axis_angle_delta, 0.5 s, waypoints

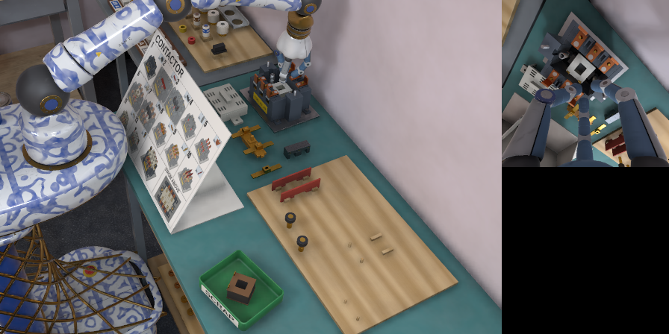R 681 -10 986, -1 16 -99, 20 -97 -16, 20, tips 0 -14 147, 18 8 149, -18 7 148. Base. Camera -57 -1099 2006, 35 59 -73, 88 -47 4

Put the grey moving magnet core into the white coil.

position: -1.5 -4.6 0.4; rotation: -0.06 -0.13 0.99 48.6; gripper: 1.3; thumb: 0.0 0.0 0.0; index: -0.6 -0.1 -0.2; middle: 0.6 0.0 -0.1
base: 0.0 0.0 0.0
